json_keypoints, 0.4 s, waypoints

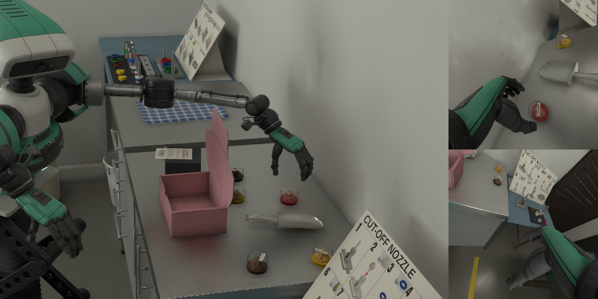R 362 -390 1024, 0 0 -100, 100 0 0, 96, tips 15 -12 123, 21 106 124, 4 106 125, -13 107 122, -28 104 102. L 767 244 962, 12 -4 -99, -96 24 -12, 76, tips 15 -1 125, 21 -93 126, 4 -93 125, -12 -93 122, -27 -92 108. Base. Camera 1054 -1488 1851, -25 87 -43, 96 29 4
{"right": {"points": [362.3, -389.8, 1144.3, 304.2, -389.9, 1024.3, 420.2, -389.9, 1024.2], "thumb": [14.9, -12.0, 123.1], "index": [21.1, 105.6, 124.2], "middle": [3.9, 106.3, 125.3], "ring": [-12.6, 106.7, 121.6], "little": [-28.2, 104.3, 102.2]}, "left": {"points": [753.3, 248.5, 1081.3, 721.1, 255.9, 956.2, 813.8, 232.4, 968.2], "thumb": [15.2, -1.2, 124.8], "index": [20.9, -92.5, 125.5], "middle": [4.1, -92.7, 125.2], "ring": [-12.4, -93.2, 121.6], "little": [-27.0, -92.3, 108.1]}, "base": [0.0, 0.0, 0.000]}

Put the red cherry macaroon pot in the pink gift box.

{"right": {"points": [361.8, -389.8, 1144.5, 303.8, -389.8, 1024.5, 419.8, -389.8, 1024.5]}, "left": {"points": [755.9, 244.4, 1061.7, 724.9, 252.4, 936.4, 817.5, 228.3, 949.1], "thumb": [15.3, -1.2, 124.8], "middle": [4.1, -92.2, 125.3], "ring": [-12.5, -93.3, 121.7], "little": [-27.3, -94.4, 107.9]}, "base": [-0.1, 0.0, 0.000]}
